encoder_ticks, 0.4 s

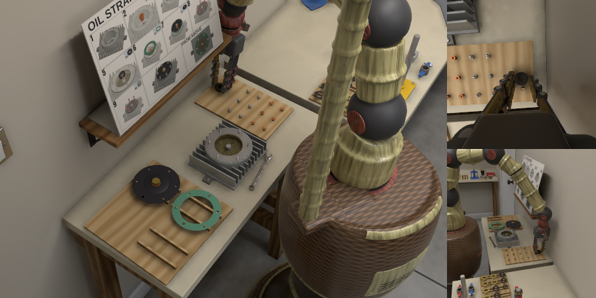R joints -5 14 58 71 13 41 -121, 577 93 37, -7 14 -99, 90 43 0, 33. Torso joints 261. Camera -601 755 1329, 56 -32 -77, -47 -88 3
1989,2209,2705,2856,2201,2511,674,33,261

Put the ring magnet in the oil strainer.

2036,2108,2699,2930,2187,2550,642,29,261
